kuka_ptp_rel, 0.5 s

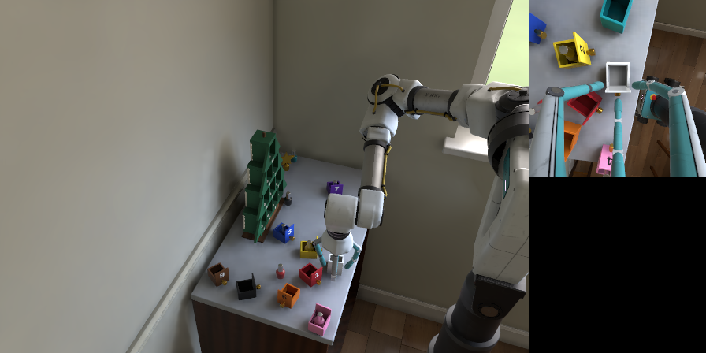R joints 70 38 -117 126 52 -80 -61, 361 -131 814, 1 -17 -99, -94 34 -7, 48, tips 0 -38 200, 33 19 200, -13 8 200. Torso joints 481. Base. Camera 210 759 1912, 29 -71 -64, -93 -37 -1

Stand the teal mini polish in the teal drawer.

PTP_REL {A1 4.92, A2 1.14, A3 1.86, A4 5.32, A5 5.27, A6 -3.04, A7 1.06}
GRIP(47.8)
